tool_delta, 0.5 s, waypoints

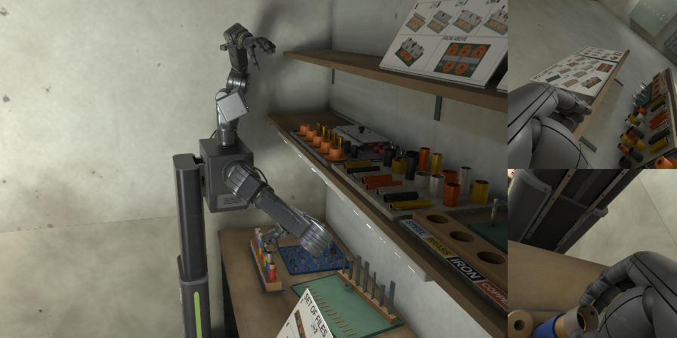R 45 881 1546, 0 100 2, -90 -1 43, 21, tips 12 21 104, 20 55 105, 5 55 105, -8 36 47, -18 35 43. L 28 115 1535, 42 80 -44, -37 59 72, 81, tips 13 10 103, 18 -89 104, 3 -90 105, -11 -90 102, -24 -88 86. Base. Camera 1816, -1 32 95, 100 2 0

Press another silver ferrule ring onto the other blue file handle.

R500500521500500500485t500509498i499496499m500495498r500499501l500500500 L500500500 B500500500
